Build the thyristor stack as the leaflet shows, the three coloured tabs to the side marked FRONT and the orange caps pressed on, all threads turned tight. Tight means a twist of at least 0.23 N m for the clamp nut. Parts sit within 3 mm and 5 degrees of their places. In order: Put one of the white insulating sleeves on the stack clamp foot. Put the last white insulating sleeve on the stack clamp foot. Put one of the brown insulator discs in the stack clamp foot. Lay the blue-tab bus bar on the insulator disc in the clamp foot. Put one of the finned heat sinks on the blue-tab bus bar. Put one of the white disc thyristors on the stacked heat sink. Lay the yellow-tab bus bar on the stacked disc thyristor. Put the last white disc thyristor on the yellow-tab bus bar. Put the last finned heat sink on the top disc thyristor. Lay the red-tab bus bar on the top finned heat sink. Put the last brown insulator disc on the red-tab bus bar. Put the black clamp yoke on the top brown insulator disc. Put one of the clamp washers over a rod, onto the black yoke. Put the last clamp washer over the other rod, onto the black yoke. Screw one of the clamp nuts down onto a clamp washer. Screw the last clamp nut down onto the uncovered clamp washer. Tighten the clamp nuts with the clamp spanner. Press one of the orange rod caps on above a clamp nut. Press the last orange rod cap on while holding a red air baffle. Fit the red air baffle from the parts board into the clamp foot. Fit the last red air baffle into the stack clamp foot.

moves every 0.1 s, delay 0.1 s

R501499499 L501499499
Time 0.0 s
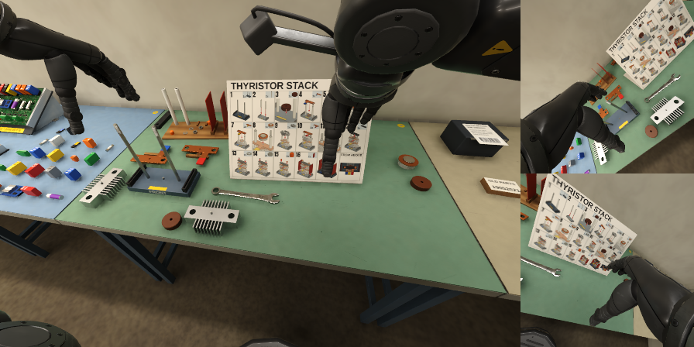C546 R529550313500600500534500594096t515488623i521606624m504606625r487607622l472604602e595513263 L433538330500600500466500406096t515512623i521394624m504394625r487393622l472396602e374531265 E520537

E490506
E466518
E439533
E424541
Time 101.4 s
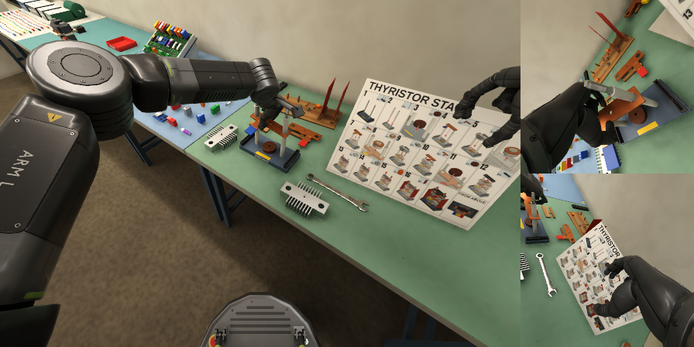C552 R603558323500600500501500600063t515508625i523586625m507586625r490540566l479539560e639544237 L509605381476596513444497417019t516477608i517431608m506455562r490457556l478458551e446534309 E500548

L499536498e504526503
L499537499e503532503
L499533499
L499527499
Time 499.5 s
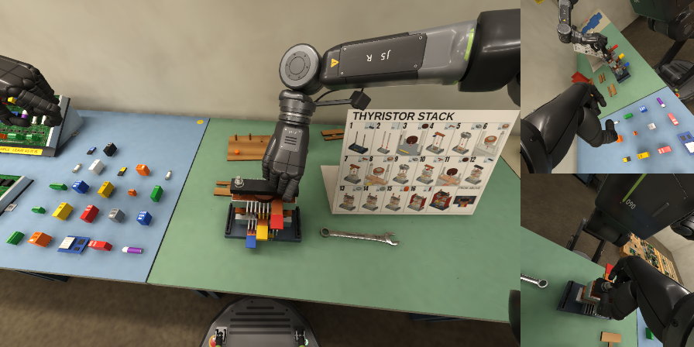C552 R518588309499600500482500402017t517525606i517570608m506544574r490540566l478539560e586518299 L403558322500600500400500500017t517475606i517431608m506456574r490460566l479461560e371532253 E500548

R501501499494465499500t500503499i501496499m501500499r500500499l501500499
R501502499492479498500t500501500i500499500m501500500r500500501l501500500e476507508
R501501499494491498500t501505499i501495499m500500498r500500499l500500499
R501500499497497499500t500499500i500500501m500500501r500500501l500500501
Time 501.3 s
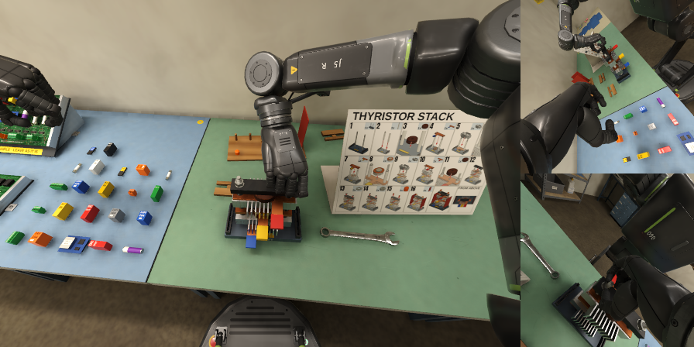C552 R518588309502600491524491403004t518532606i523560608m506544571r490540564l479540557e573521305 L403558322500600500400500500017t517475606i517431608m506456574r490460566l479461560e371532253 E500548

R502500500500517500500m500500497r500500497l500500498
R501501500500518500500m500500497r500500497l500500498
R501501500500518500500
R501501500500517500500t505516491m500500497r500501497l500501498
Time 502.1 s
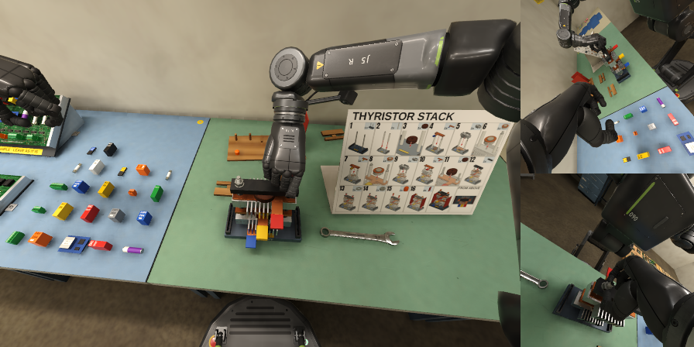C552 R518588309499600491485491402004t515533606i518560608m506544565r490541558l478541552e582521302 L403558322500600500400500500017t517475606i517431608m506456574r490460566l479461560e371532254 E500548

R502501500500518500500
R502501500500518500500e514496493
R502501500500518500500t506517491m500501500r499501499l500501499
R502501500500515500500t504510495i502490495r500501499
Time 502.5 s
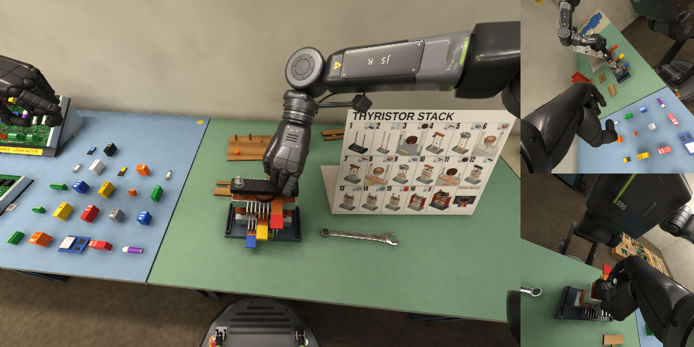C552 R518588309497600492461491408004t515533606i518560608m506545563r490542557l478541552e589520299 L403558322500600500400500500017t517475606i517431608m506456574r490460566l479461560e371532254 E500548

R502501500500510500500t501502499i500498499m500499500r500499500l500500501
Rt501499500i500501500m500499500r500499501l500499501
Rt501498500i500501500
Rt501497500i500502500
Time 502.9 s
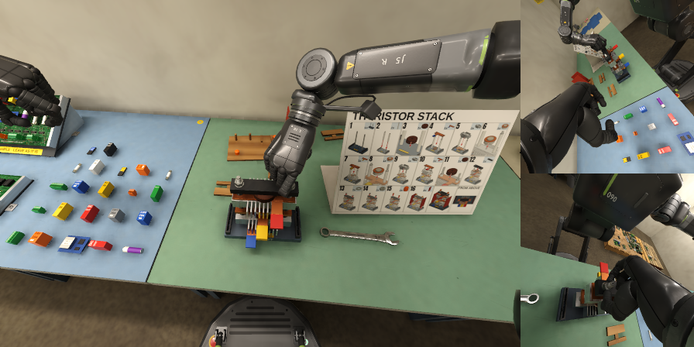C552 R518588309496600492451491413005t514533606i518561608m506544563r490541557l478541552e591520298 L403558322500600500400500500017t517475606i517431608m506456574r490460566l479461560e371532254 E500548

Rt500496501i499503500
Rt500492501i498508500m500500503r500500502l501500502
Rt501491502i499507500m500499506r500498503
Rt503491502i500504500m500498507r500499506l501498505
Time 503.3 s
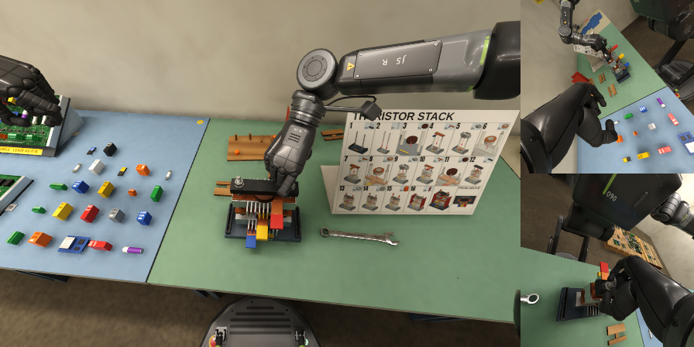C552 R518588309496600492451491413013t514528606i517567608m506544564r490541558l478541553e591520298 L403558322500600500400500500017t517475606i517431608m506456574r490460566l479461560e371532253 E500548

Rt503493501m500499507
Rt502498500m500501506r500499503l500500503
Rt501503499m500501504r500500502l500500502
Rt500504499r500500502l500500502
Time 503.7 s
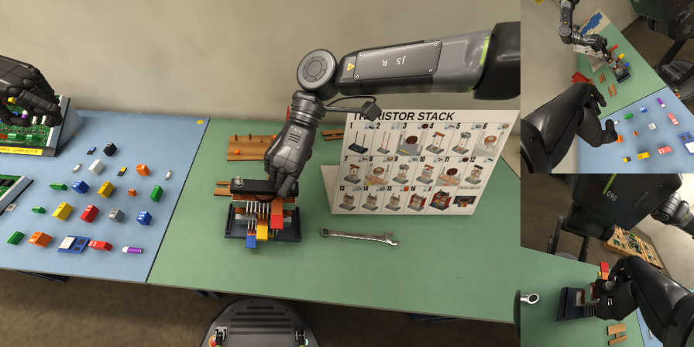C552 R518589309496600492451491413020t517521607i517569608m506543573r490540563l478540557e591520298 L403558322500600500400500500017t517475606i517431608m506456574r490460566l479461560e371532253 E500548

Rm500500502
Rr500500502
Rt500501500
hold
Rt500501500
Rm500501500
R501499498501500500500t500502500
R500498498504496498500
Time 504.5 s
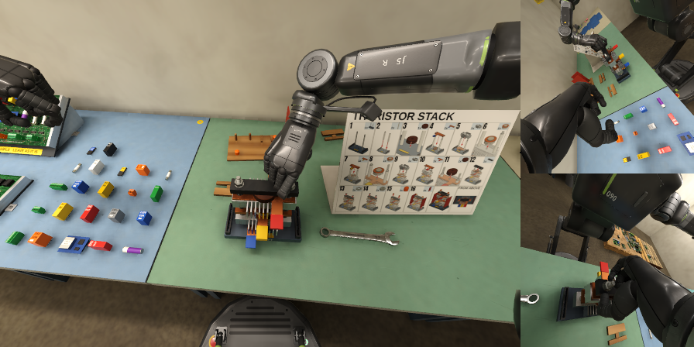C552 R518589309496600492451491413017t517524607i517569608m506544575r490540566l478539559e591520298 L403558322500600500400500500017t517475606i517431608m506456574r490460566l479461560e371532253 E500548

R500497497508491496500m500500499
R499496497508478497500t500502500
R500497497505465499500
R501499498501455500500t500499500
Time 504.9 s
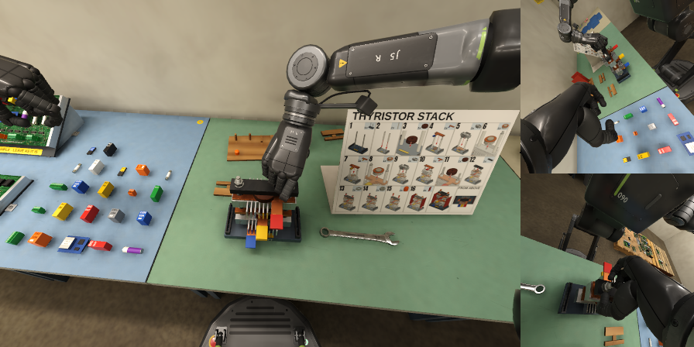C552 R518588309500600500474500403015t517526607i517569608m506544574r490540566l478539559e585517300 L403558322500600500400500500017t517475606i517431608m506456574r490460566l479461560e371532253 E500548

R501500499500452500500e465501511
R501499499500452500500
R501499498500454499500t500501500i500498500
R501500497497463498500t500502499i500497499r500501500
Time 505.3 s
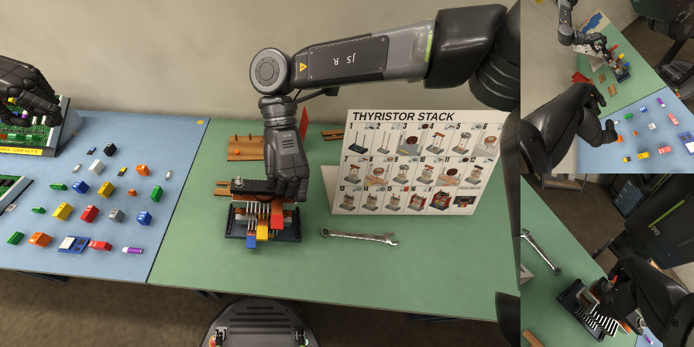C552 R518588309499600500529500404017t517525607i517569608m506544574r490540566l478539559e576518302 L403559322500600500400500500017t517475606i517431608m506456574r490460566l479461560e371532253 E500548

R501502498493474496500t500501500i500499500
R501502499493486496500
hold
hold
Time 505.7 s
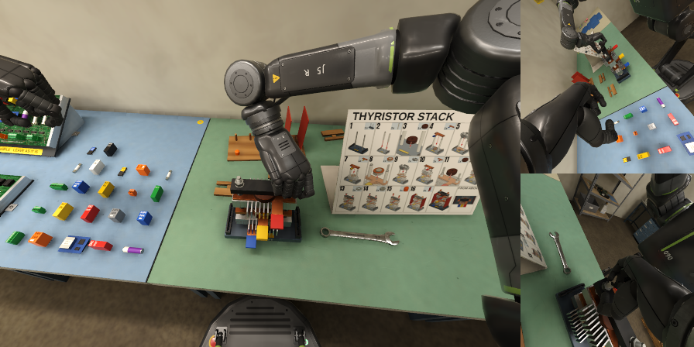C552 R519588308504600493557492418014t517526606i517567608m506544574r490540566l478539559e568520305 L403558322500600500400500500017t517475606i517431608m506456574r490460566l479461560e371532253 E500548

Rt500500501i500498500
Rt500504501i500495500
hold
Ri500495500
Rt501503500i501495500
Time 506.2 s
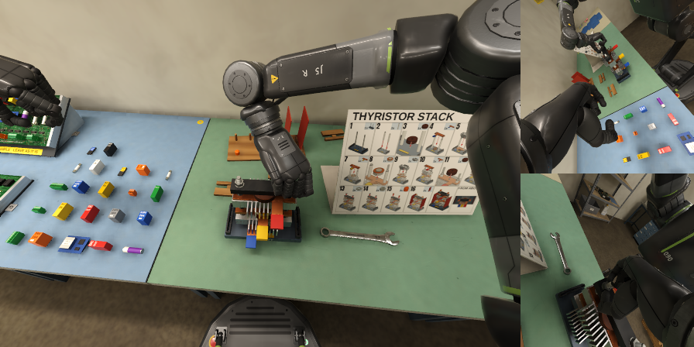C552 R519588308505600493558492419008t517530606i518563608m506544574r490540566l478539559e567520305 L403559322500600500400500500017t517475606i517431608m506456574r490460566l479461560e371532253 E500548

Ri501495500
Rt500502500i500500499
Rt500499500i500498499
Rt500506497i501492495m500500498r500500498l501500499
R501500499t501512494i503485492m500500497r500500497l501500497
Rt502515493i504483490m500500497
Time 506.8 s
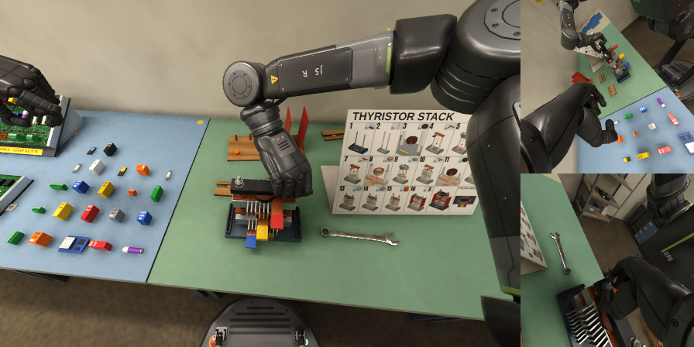C552 R519588308505600493558492419006t517531606i518561608m506544574r490540566l479539559e567520305 L403558322500600500400500500017t517475606i517431608m506456574r490460566l479461560e371532253 E500548

R501500499500505500500m500500497r500500497
R501500500500511500500t501516492i503482490m500500497r500500497l500500498
R501500500500516500500t502516492m500500497l501501498
R501501500500518500500m500500497r500500497l501501498
